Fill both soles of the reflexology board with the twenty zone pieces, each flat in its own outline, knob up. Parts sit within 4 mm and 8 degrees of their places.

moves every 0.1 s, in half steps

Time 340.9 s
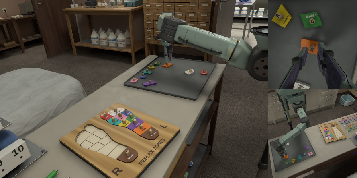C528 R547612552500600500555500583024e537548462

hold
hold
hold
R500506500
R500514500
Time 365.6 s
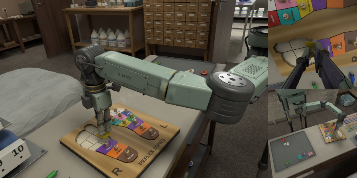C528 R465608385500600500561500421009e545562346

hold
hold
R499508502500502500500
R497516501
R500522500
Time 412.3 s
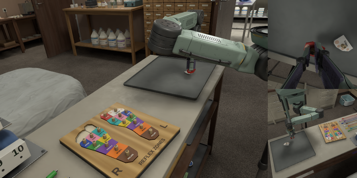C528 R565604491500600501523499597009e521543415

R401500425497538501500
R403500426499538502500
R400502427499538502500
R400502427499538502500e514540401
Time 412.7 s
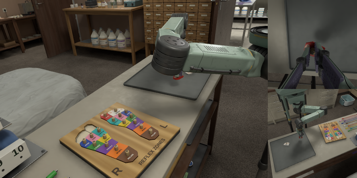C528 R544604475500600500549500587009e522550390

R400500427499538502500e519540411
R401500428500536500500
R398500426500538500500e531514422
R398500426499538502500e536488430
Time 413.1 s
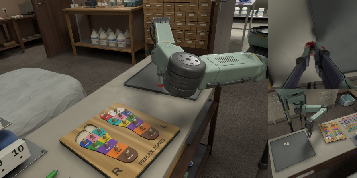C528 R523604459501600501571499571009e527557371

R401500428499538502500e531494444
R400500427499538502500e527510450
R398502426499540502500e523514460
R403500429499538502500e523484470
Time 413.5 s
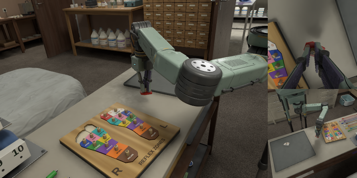C528 R502604443501600500588499548009e534558360

R400500427499538502500e519478479
R400498427501538503500
R398500426499540502500
R399500429499538502500
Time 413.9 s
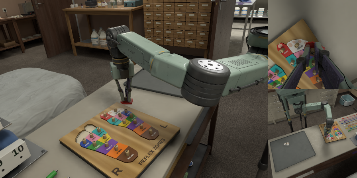C528 R481604426501600500598499522009e537557357

R400500430499538502500
R400502430501538503500
R402502431501538503500
R405506433499536502500
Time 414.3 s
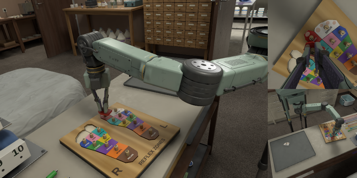C528 R460605410501600501600499495009e534558360

R422512447499530502500
R437516457498524503500
R460514473498516503500
R481508489499508502500
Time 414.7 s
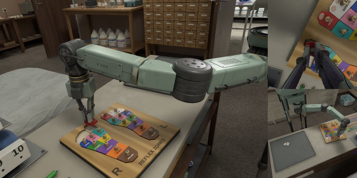C528 R449607402501600500598499480009e530559365

R493504500
hold
hold
hold
R499506502500504500500
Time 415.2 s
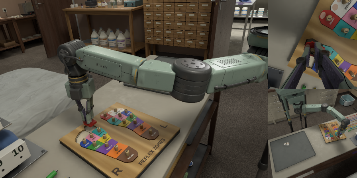C528 R448608402500600500598500479009e530559366

R498516503500508500500
R499522502
R499524502
R500522500
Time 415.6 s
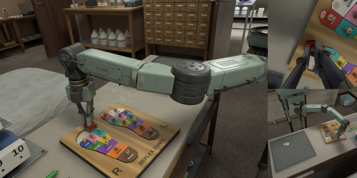C528 R448612402500600500597500476009e530561366

R502518501
R501512498
R500508500
hold
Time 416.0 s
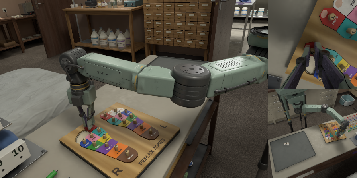C528 R448615402500600500597500476009e530563365

hold
hold
R500500500500500500510
hold
hold
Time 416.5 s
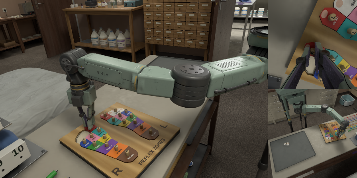C528 R448615402500600500597500476013e530563365

hold
hold
hold
R500494500
R500486500
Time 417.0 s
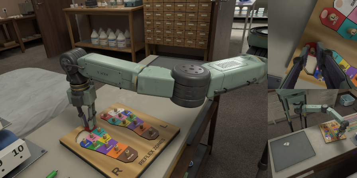C528 R448614402500600500597500476020e530563365

R507474505500498500504
R517460514500494500500
R535462531500488500500
R556480550500482500500
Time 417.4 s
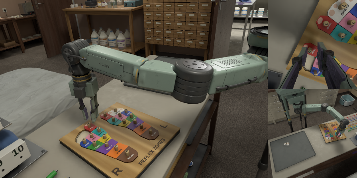C528 R452607406500600500598500480024e531559364

R573494567500476500500
R586498576501470498500
R594500583501468498500
R597500585501466498500e505502493
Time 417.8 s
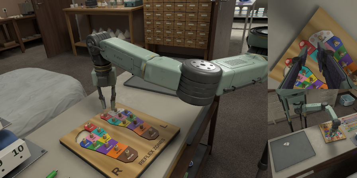C528 R469607422499600500600501501024e534558360

R595500584501466498500e499500502
R596502587501466498500e492498512
R596500587501468498500e488496518
R596502587501468498500
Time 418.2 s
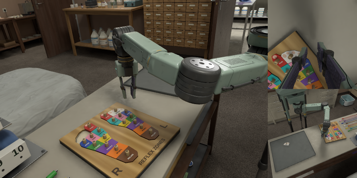C528 R489607440499600500597501525024e533557362

R594500583501468498500
R595500584501466498500
R594500586501466498500
R594500586501468498500
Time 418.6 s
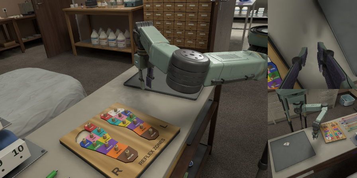C528 R509607458499600499588501548024e528554370

R596500587501468498500
R594500583501466498500
R595500584501466498500
R595500584501466498500
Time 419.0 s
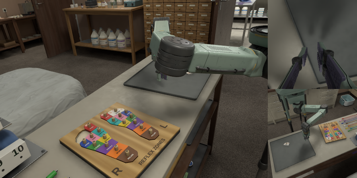C528 R527607474499600500576501565024e523548387

R592500585501468498500
R592500582501468498500
R595500584501466498500e499482608
R592500585502466501500e506486613
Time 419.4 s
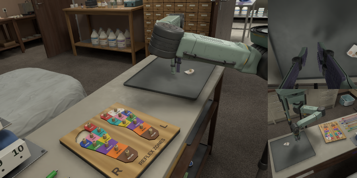C528 R549607495500600499555501583024e521543409

R594502586502468501500e513486616
R592506582501468498500e523484612
R581514572501470498500e525492599
R568524561503476499500
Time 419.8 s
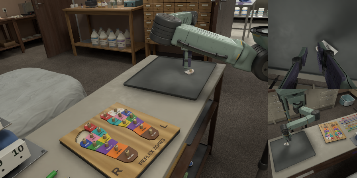C528 R568608512500600499535501594024e525540433

R547524541503484499500
R525518524501490498500
R509510508
R502504501
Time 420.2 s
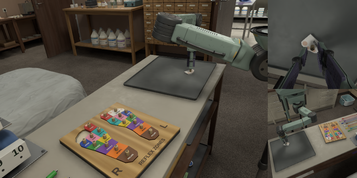C528 R575612518500600500527500596024e528541442

hold
hold
R500506500
R500512500
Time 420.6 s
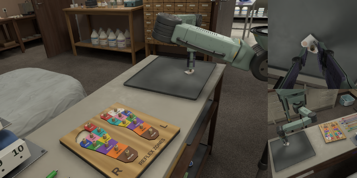C528 R575613518500600500527500596024e527542442

R500520500
R500522500
R500516500
R500510500500500500476
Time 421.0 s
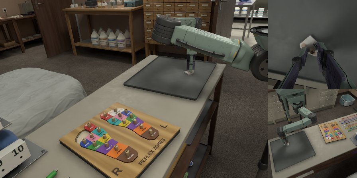C528 R575617518500600500527500596024e527543442

R500506500
hold
hold
hold
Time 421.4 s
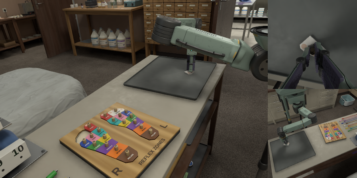C528 R575618518500600500527500596010e527544442

hold
R498498499
R497490498
R495480494500504500500
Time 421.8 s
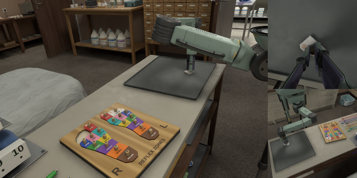C528 R575617518500600500527500596009e527543442

R482458483499510502500
R466442468500518500500
R444446447500530500500
R425464432500542500500
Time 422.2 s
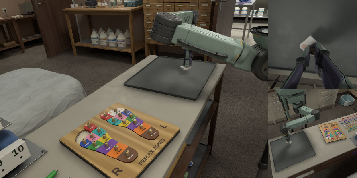C528 R566606509500600501544500590009e525540432

R415482423498548499500
R413496419498550499500e479528392
R410500415499550502500e485536391
R412502416499550502500e494534395
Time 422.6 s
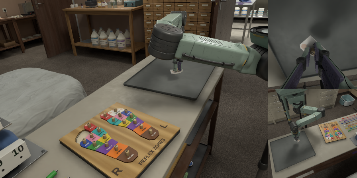C528 R547604491500600501573499568009e521545407

R411502418499550502500
R411500418499550502500
R413500419497550501500
R411500418497552501500
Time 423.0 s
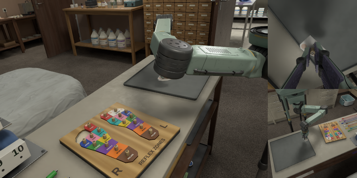C528 R528604473500600500593500537009e523551386

R411500418500552500500
R409500416500552500500
R411502418499550502500
R411502418499550502500e527504446
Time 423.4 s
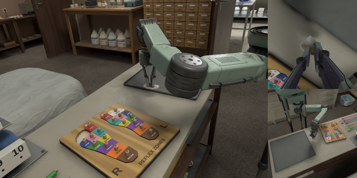C528 R509604455500600500600500501009e528557369

R413500419499550502500e530488448
R409498416499552502500e528492456
R411500418499552502500
R409502416499552502500
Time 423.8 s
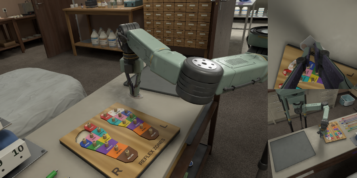C528 R490604437500600500593500464009e534557360

R409500416500552500500
R409500416499552502500
R411500418499550502500
R413500419499550502500
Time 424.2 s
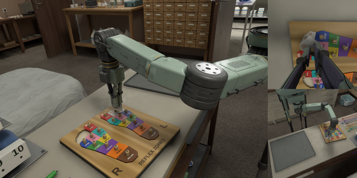C528 R471604418501600500573500432009e536559357

R411500418499552502500
R410502419499552502500
R412502423499550502500
R417504427501548503500
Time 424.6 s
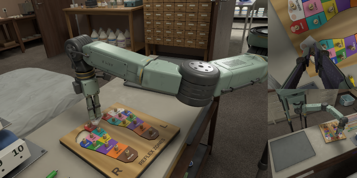C528 R453605401501600501544500410009e533559361

R429510437499540504500
R445516453498530503500
R465514474499520502500
R482508490499510502500
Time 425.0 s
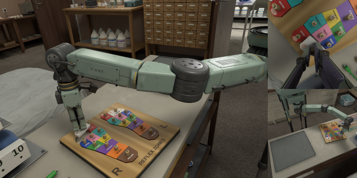C528 R443607391501600501525500403009e529560367

R494504498
hold
hold
hold
R499508502500502500500
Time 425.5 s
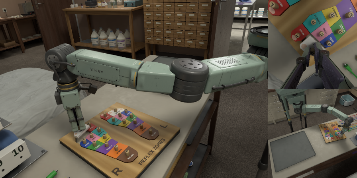C528 R443608391500600500524500403009e529560367

R499516502500504500500
R499522502
R500524500
R500522500
